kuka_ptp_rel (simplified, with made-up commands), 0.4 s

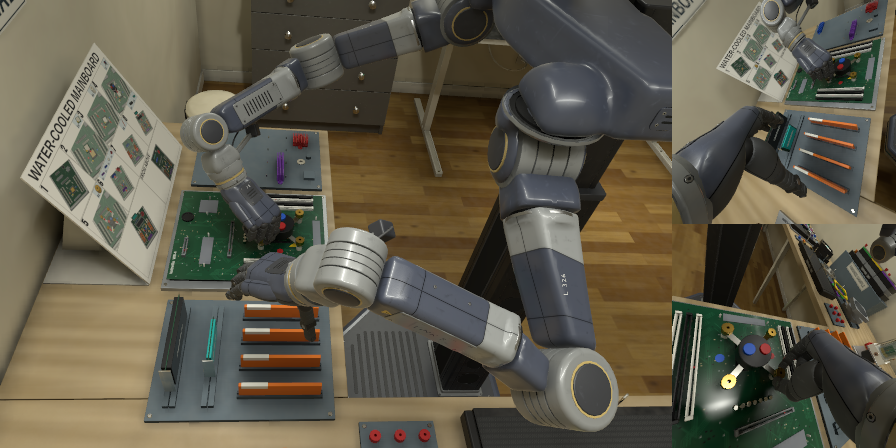R joints 1 64 -74 47 97 -91 -103, 450 40 47, 0 0 -100, -82 58 0, 5, tips 16 32 124, 16 59 125, 7 45 63, -10 42 56, -22 42 51. L joints 87 62 -73 108 86 -81 -30, 413 310 192, 0 0 -100, -71 70 0, 96, tips 15 12 123, 21 -106 124, 4 -106 125, -13 -107 122, -28 -104 102. Torso joints 608. Base. Camera 424 746 825, -12 -69 -72, -99 6 10

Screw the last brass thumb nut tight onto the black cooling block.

R: PTP_REL {A1 6.00, A2 -3.44, A3 0.73, A4 8.10, A5 -2.75, A6 6.68, A7 13.33}
R: GRIP(0.0)
L: PTP_REL {A1 -0.06, A2 0.04, A3 0.01, A4 0.08, A5 -0.03, A6 0.00, A7 0.14}
